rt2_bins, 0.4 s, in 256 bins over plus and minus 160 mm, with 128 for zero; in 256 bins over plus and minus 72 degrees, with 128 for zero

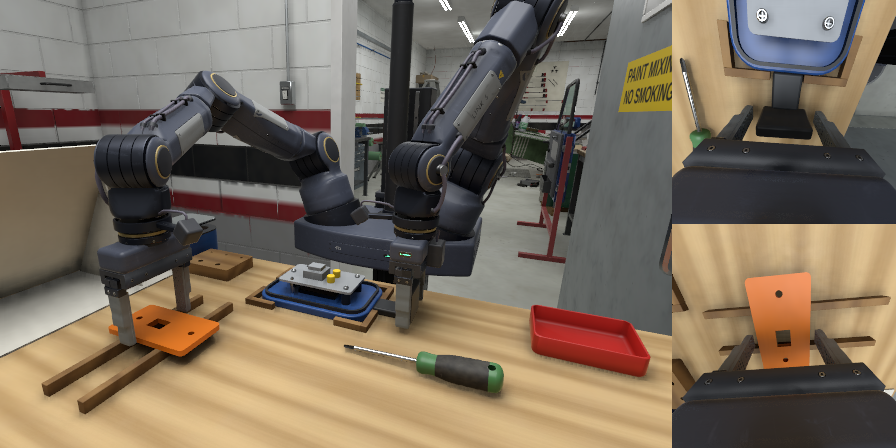R 643 -158 916, -1 0 -100, 100 0 -1, 87. L 428 159 903, 0 0 -100, -100 0 0, 88. Base. Camera 982 274 1198, -88 -39 -28, -41 91 1

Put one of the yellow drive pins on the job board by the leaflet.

0 112 143 181 128 127 120 146 123 139 182 127 128 135 135 128 128 128
